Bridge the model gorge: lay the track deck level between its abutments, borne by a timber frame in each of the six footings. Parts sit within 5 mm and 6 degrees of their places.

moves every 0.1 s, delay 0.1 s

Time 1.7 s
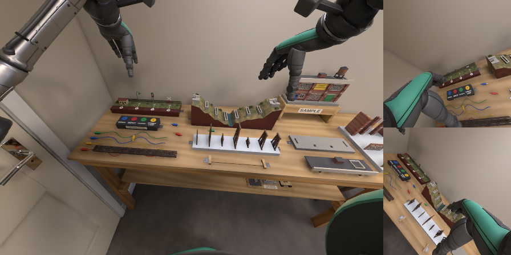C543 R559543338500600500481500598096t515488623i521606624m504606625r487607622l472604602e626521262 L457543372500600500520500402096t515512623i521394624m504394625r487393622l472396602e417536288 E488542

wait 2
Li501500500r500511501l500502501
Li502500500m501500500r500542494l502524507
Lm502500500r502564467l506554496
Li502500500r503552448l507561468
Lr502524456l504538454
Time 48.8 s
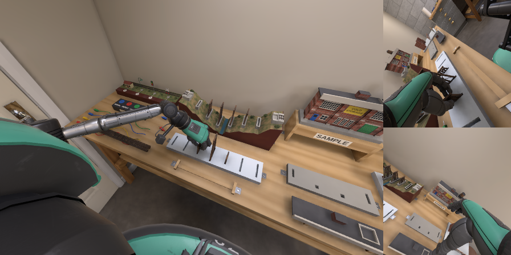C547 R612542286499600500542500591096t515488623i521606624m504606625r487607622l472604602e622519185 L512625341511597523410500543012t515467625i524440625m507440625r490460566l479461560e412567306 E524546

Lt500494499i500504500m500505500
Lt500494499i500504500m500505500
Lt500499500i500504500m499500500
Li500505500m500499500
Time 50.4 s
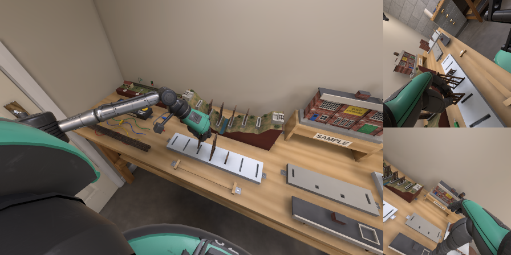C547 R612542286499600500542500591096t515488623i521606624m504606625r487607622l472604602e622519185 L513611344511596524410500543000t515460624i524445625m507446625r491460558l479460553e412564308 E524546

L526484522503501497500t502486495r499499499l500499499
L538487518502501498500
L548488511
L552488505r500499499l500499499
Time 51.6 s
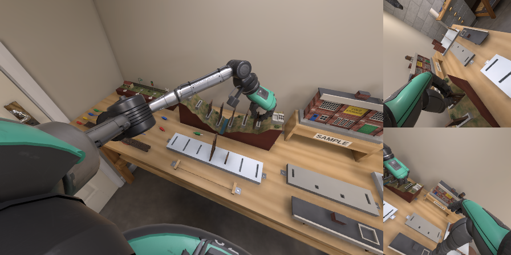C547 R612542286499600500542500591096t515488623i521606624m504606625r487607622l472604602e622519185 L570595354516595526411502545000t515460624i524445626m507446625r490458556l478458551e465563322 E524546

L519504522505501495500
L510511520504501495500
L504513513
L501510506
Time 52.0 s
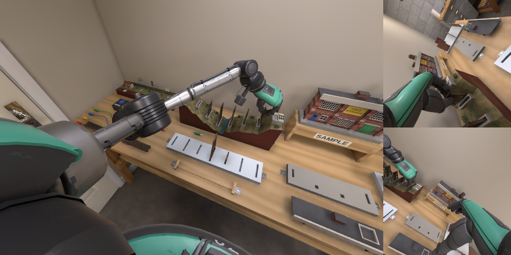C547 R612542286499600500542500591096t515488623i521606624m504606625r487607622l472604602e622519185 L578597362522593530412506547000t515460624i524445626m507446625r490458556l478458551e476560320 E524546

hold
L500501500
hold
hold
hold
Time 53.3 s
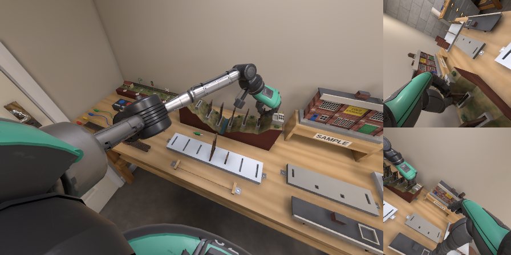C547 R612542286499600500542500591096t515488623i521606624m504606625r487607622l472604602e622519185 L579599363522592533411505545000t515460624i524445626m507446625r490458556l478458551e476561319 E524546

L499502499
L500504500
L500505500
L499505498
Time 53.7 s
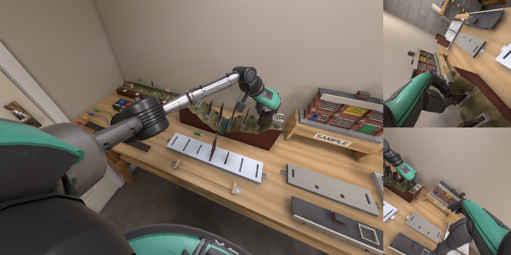C547 R612542286499600500542500591096t515488623i521606624m504606625r487607622l472604602e622519185 L578601363521591534410505543000t515460624i524445626m507446625r490458556l478458551e475563320 E524546

L498504498
L499506499498500501500
L500499500500500500500
L501498500
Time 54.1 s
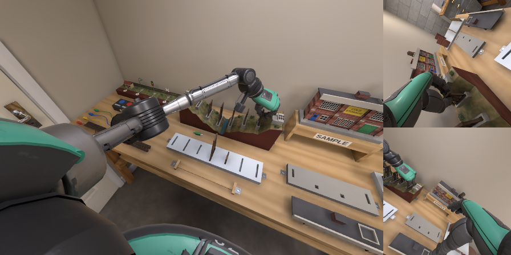C547 R612542286499600500542500591096t515488623i521606624m504606625r487607622l472604602e622519185 L578601362521592534410505543000t514460624i524445625m507446625r490458556l478458551e475563320 E524546

hold
hold
hold
hold
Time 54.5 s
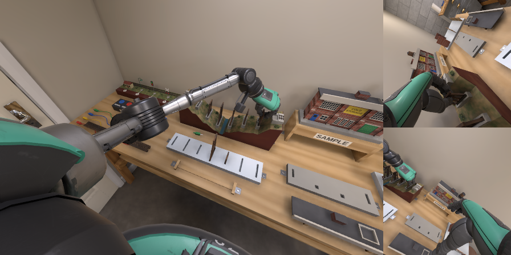C547 R612542286499600500542500591096t515488623i521606624m504606625r487607622l472604602e622519185 L578601362522591535410505543000t515460624i524445626m507446625r490458556l478458551e474563319 E524546

L500497500
L500494500
L500494500
L499496500
hold
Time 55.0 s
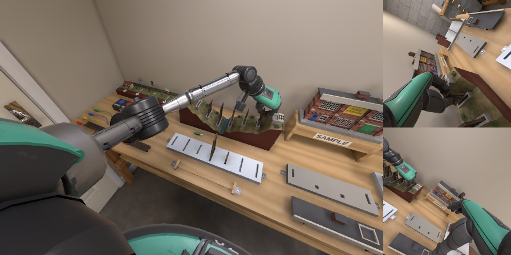C547 R612542286499600500542500591096t515488623i521606624m504606625r487607622l472604602e622519185 L578599362522591535410505543000t515460624i524445626m507446625r490458556l478458551e474563320 E524546

L500499500
hold
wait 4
L500500501499501501500
L500501502499504502500
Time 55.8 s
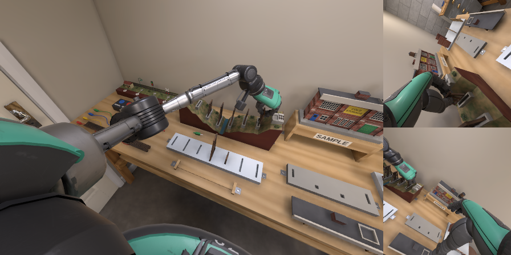C547 R612542286499600500542500591096t515488623i521606624m504606625r487607622l472604602e622519185 L578599362522591535410505543000t515460624i524445626m507446625r490458556l478458551e474562320 E524546

L501502502498506503500
L501503503498506503500
L501502502498505502500t503487495i498508496m499507497r500499499
L500502501
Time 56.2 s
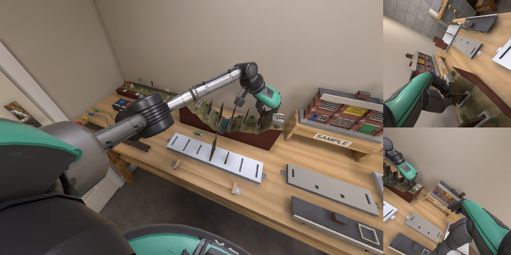C547 R612542286499600500542500591096t515488623i521606624m504606625r487607622l472604602e622519185 L579600363521593531413503549000t515460624i524445626m507446625r490458556l478458551e479560319 E524546

L500503500
L499505500
L499505499
L499504498
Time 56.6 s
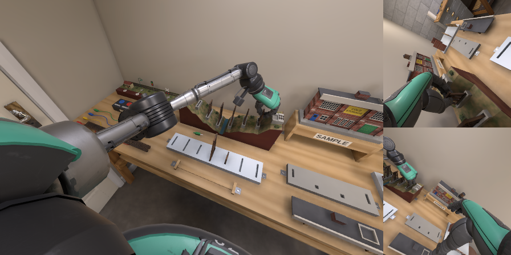C547 R612542286499600500542500591096t515488623i521606624m504606625r487607622l472604602e622519185 L579602363521593529414503551000t515461624i524446625m507447625r490457556l478458551e480560319 E524546

L499504498499500501500
L500505500497500502500
L500506502496500502500
L500499499501500499500t504486495i499506498m499506498
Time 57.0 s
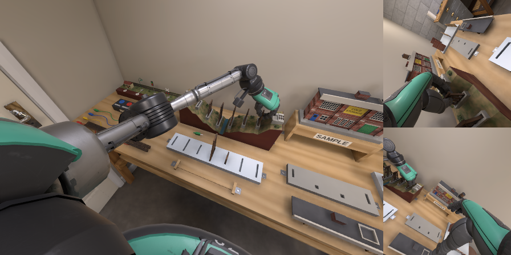C547 R612542286499600500542500591096t515488623i521606624m504606625r487607622l472604602e622519185 L579603363520594528414503551000t514461624i523446624m507447625r490457556l478458551e481559319 E524546

hold
hold
hold
hold
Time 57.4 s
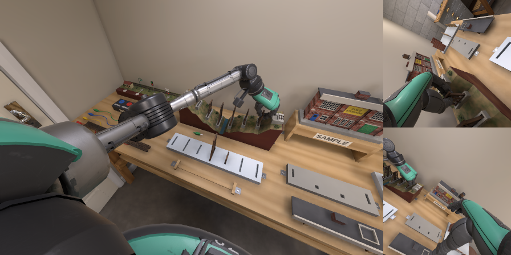C547 R612542286499600500542500591096t515488623i521606624m504606625r487607622l472604602e622519185 L579602363520593529414503551000t515461624i524446625m507447626r490457556l478458551e480560319 E524546

hold
L500497500
L499493500
L499492500
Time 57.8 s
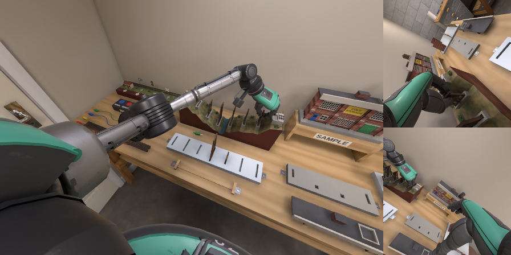C547 R612542286499600500542500591096t515488623i521606624m504606625r487607622l472604602e622519185 L579602363520594529414503551000t515461624i524446625m507447626r490457556l478458551e480560319 E524546

L500494500
hold
hold
hold
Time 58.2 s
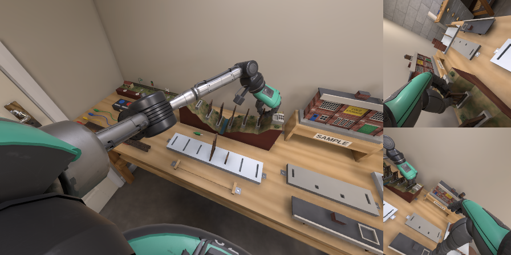C547 R612542286499600500542500591096t515488623i521606624m504606625r487607622l472604602e622519185 L579600363520594529414503551000t516461624i524446625m507447626r490457556l478458551e480559319 E524546

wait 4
L499500500501501500500
L499500501503502499500
L500501501504502498500
L500501500504502498500
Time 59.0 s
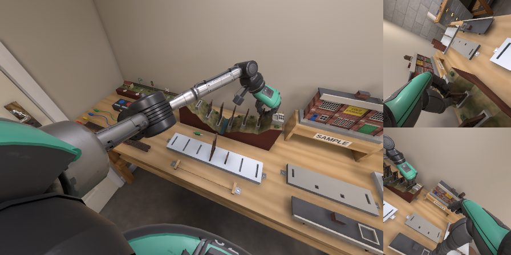C547 R612542286499600500542500591096t515488623i521606624m504606625r487607622l472604602e622519185 L578600363521593530415502552000t516461624i524446625m507447626r490457556l478458551e479559319 E524546

L499502500503502499500
L500502500
L500503500
L500504500
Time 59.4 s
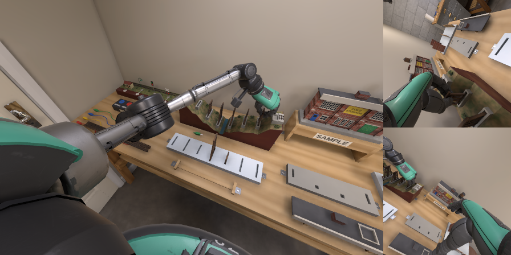C547 R612542286499600500542500591096t515488623i521606624m504606625r487607622l472604602e622519185 L579601364524591534416502554000t516461624i524446625m507447626r490457556l478458551e478561319 E524546

L499505499t502486495m499506496
L499504497
L499504498499500500500
L500504501497500501500
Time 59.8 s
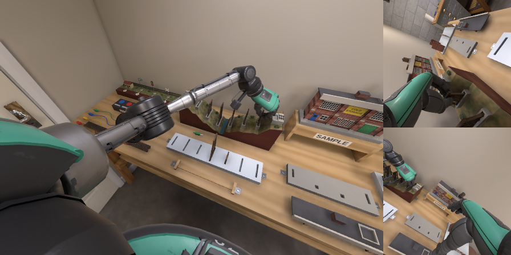C547 R612542286499600500542500591096t515488623i521606624m504606625r487607622l472604602e622519185 L578603363524591534416502554000t516461624i524446625m506447625r490457556l478458551e478562319 E524546

L501505503495500502500
L502504503494500502500
L502504504494500503500
L502504504494500503500
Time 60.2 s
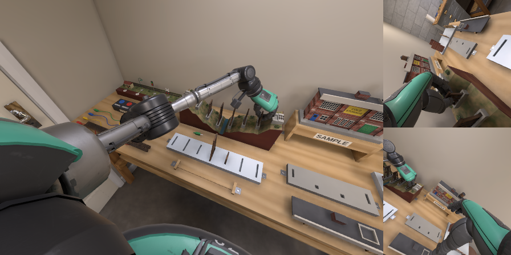C547 R612542286499600500542500591096t515488623i521606624m504606625r487607622l472604602e622519185 L579605364522594528416504554000t515461624i524446625m506447625r490457556l478458551e482560318 E524546

L501503502496500502500
hold
L500501500
hold
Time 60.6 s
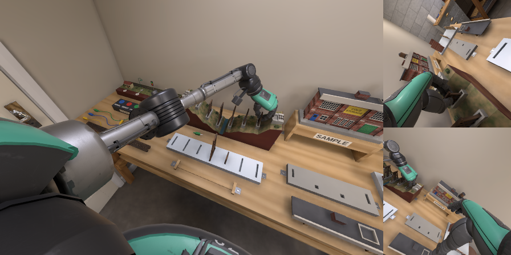C547 R612542286499600500542500591096t515488623i521606624m504606625r487607622l472604602e622519185 L579606365519596522416504554000t515461624i524446625m506447625r490457556l478458551e488556317 E524546

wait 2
Lt501493498i499503499m500503499
L500500500t499500500i500501500m500501500
L500499500t500501500i500499500m500499500
L500498500t500501500i500498500m500498500
L500493500t500502500i500497500m500497500
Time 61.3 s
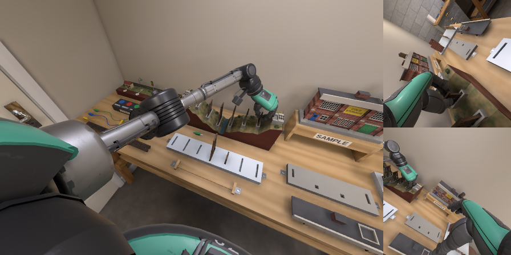C547 R612542286499600500542500591096t515488623i521606624m504606625r487607622l472604602e622519185 L579606364519596522416504554002t515463625i524445625m506446625r490457556l478458551e488556317 E524546

L499487499t500502500i500497500m500497500
L496483493500497501500t500506500i500494500m500493500r500501504l500500502
L492484485499494502500r500501503l500501503
L486492475499492503500m500495500r500502507l501502506
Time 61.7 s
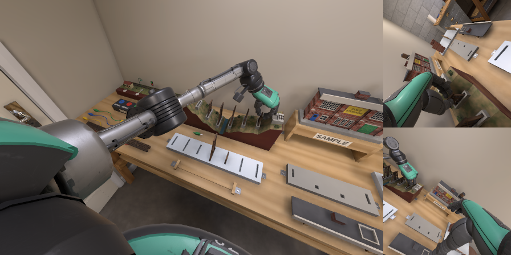C547 R612542286499600500542500591096t515488623i521606624m504606625r487607622l472604602e621519185 L578601363518596523415503552009t515465625i524441625m506442625r490457556l478458551e485556318 E524546

L480501469499491504500r500501504e459518506
L471511465499494503500t500501500i500499500l500500503
L464517465r500500502l500500502
L460522466l500500502
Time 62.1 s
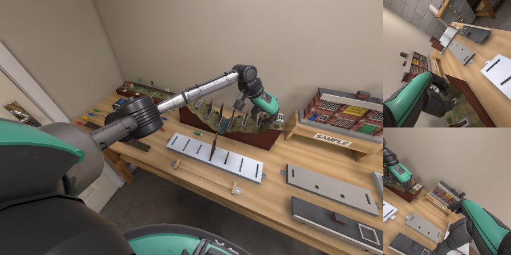C547 R612542286499600500542500591096t515488623i521606624m504606625r487607622l472604602e622519185 L570601351511597524409500542017t515469625i524437625m507437625r490459562l479460557e468564321 E524546

L460523468r500500502
L460524469r500500502
L460524471l500501501
L465522474
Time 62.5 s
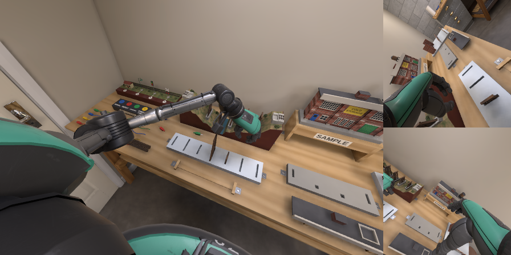C547 R612542286499600500542500591096t515488623i521606624m504606625r487607622l472604602e622519185 L552611337511597523409500542017t515469625i524437625m507437625r490459565l478460559e447573317 E524546

L473520479r500501501
L483515487
L492510495
L498505499
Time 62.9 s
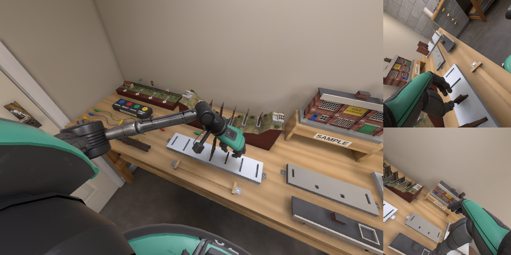C547 R612542286499600500542500591096t515488623i521606624m504606625r487607622l472604602e622519185 L540619329511597523410500543017t515469625i524437625m507437625r490460566l478461560e433575312 E524546

hold
L500500500
hold
hold
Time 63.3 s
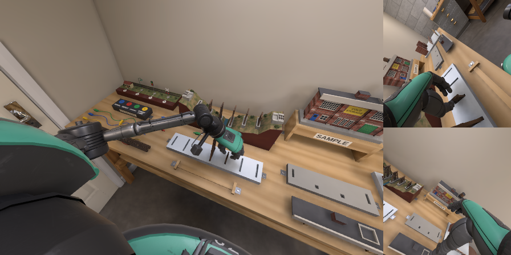C547 R612542286499600500542500591096t515488623i521606624m504606625r487607622l472604602e622519185 L539621328511597523410500543017t515469625i524437625m507437625r490460566l478461560e432576312 E524546

L500504500501500500500
L500508501501499500500
L500513501
L500516501t500498500i500502500m500502500
L500513500t500496499i500501500m500501500
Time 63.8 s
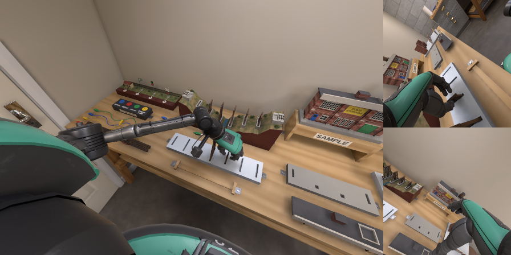C547 R612542286499600500542500591096t515488623i521606624m504606625r487607622l472604602e622519185 L539624328511597524409500542017t515469625i524437625m507437625r490460566l478461560e433576311 E524546

L500508499t501491498i499503500m500503499r500499498l501499498
Lt500499500i500499500m500501500r499500500l501500500
L500501500i500501500
Lt499501501i500502500m500501501r500500501l500500501
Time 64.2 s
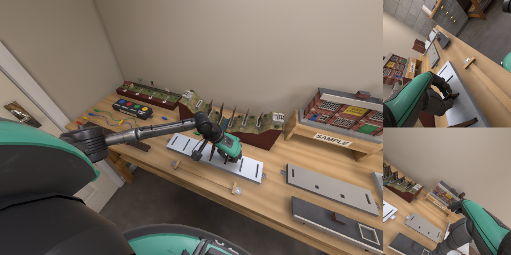C547 R612542286499600500542500591096t515488623i521606624m504606625r487607622l472604602e622519185 L540628328511597524409500542009t516463623i523439625m506439625r490460565l479461559e433578310 E524546

Lt500497500i500504500m500504500
Lt500495500i500504500m500505500
Lt500495500i500504500m500505500
Lt500496500i500504500m500505500
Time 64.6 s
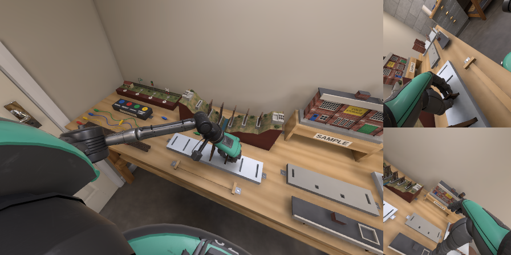C547 R612542286499600500542500591096t515488623i521606624m504606625r487607622l472604602e622519185 L540628328511597524409500542006t515463624i524442625m507443625r490460566l479461560e433578310 E524546

Lt500501500i500505500m500501500
Li500505500
Lt500497499i500501500m500502499
Lt501489497i499501499m499505498r500500499l500500499
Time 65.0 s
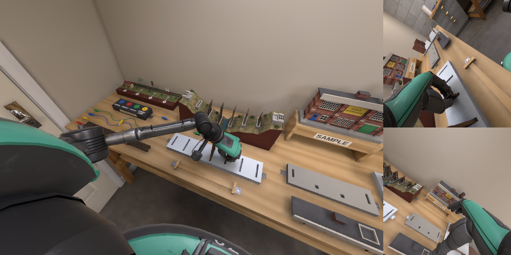C547 R612542286499600500542500591096t515488623i521606624m504606625r487607622l472604602e622519185 L540628328511597524409500542003t515463625i524446626m507445626r490460566l479461560e433578310 E524546

Lt501484495i499503498m499507497r500500497l500500497
Lt502483494i498506497m499508496l501500497
L500499500t502485495r500500497
L500497500t502490497i499505498m500506497r500500497l501499497
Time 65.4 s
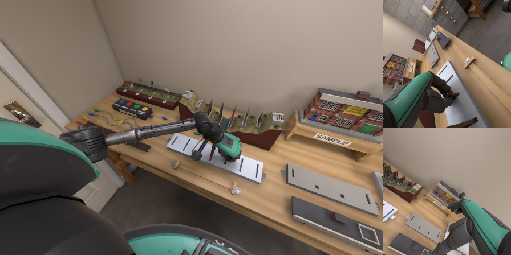C547 R612542286499600500542500591096t515488623i521606624m504606625r487607622l472604602e622519185 L540628328511597524409500542000t514460624i524446625m506445625r490460564l479461557e433578310 E524546

L500490500
L500483500r500500497
L501470501i499504499r500500497l500500498
L502459503
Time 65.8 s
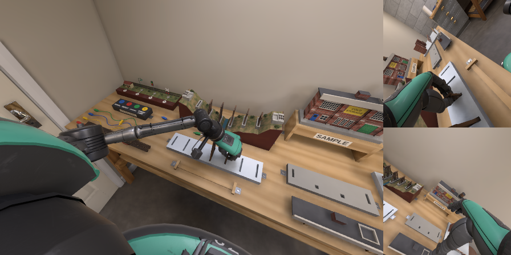C547 R612542286499600500542500591096t515488623i521606624m504606625r487607622l472604602e622519185 L540624329511597524409500542000t515461624i524446625m507446625r490460560l479460555e433577311 E524546

L504459511501501499500i499505498r500499497l500500498e504485512
L506468518502501497500e505487511
L502479529503501497500t501489496i499506497l500499499
L495487537503501497500i499506498r499499499l500499499
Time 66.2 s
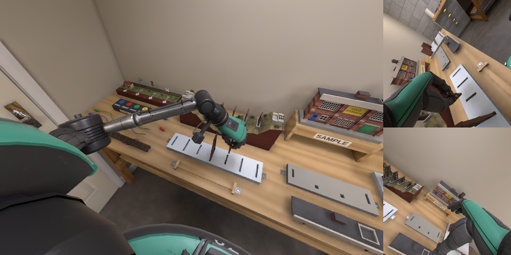C547 R612542286499600500542500591096t515488623i521606624m504606625r487607622l472604602e622519185 L541609333513596525410501543000t515460624i524445625m507446625r491459557l479460552e434571315 E524546

L482490542502500498500t501488496m499506497
L472490543r499499499l500499499
L466490542r500498499
L465490541i498507497m500507497
